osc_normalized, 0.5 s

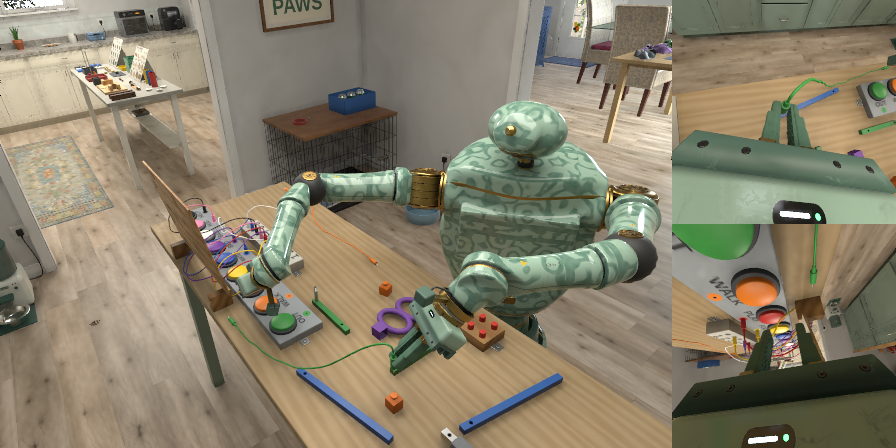R 438 -622 113, -39 -59 -71, 84 -54 -1, 33. L 655 -178 217, 37 -60 -71, -85 -53 0, 11. Base. Camera 1215 -44 836, -80 -34 -50, -36 93 -6

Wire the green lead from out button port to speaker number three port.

[0.210, -0.347, -0.329, -0.003, 0.012, 0.007, 0.41, 0.000, 0.000, 0.000, 0.000, 0.000, 0.000, 1.00, 0.000, 0.000, 0.000]
